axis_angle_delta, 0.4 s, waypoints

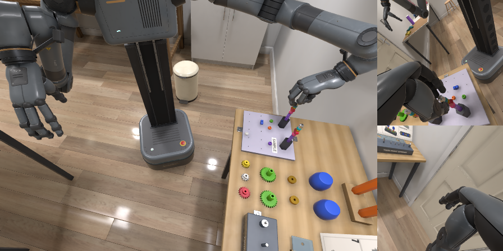R 459 -244 278, 0 0 -100, 100 0 0, 96, tips 17 -13 122, 29 106 123, 6 107 125, -18 107 121. L 473 514 164, 0 0 -100, 18 98 0, 18, tips 17 -30 123, 25 -65 124, 6 -64 124, -13 -40 67. Base. Camera 826 41 639, -57 11 -81, 21 98 -2

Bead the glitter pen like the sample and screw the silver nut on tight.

right position: 0.0 0.0 0.0
left position: -0.2 -0.3 0.0; rotation: 0.01 -0.01 1.00 42.1; gripper: 1.9; thumb: 0.0 0.1 0.0; index: 0.0 0.0 0.0; middle: 0.0 0.0 0.0; ring: 0.0 0.0 0.1
base: 0.0 0.0 0.0
